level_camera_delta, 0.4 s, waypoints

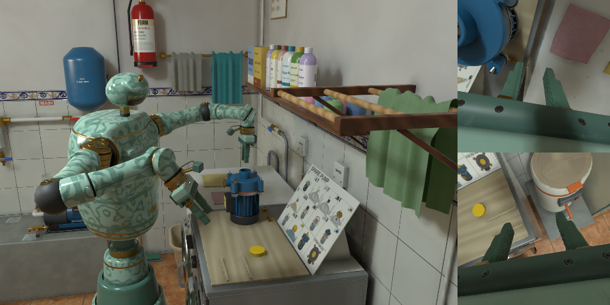R -67 502 1057, 62 79 -2, -4 1 -100, 64. L 73 543 1729, -5 100 -2, -23 0 97, 31. Base. Camera 797, 0 28 96, 100 0 0

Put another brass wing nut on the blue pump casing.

R500500500 L529558508496425506507 B500500500
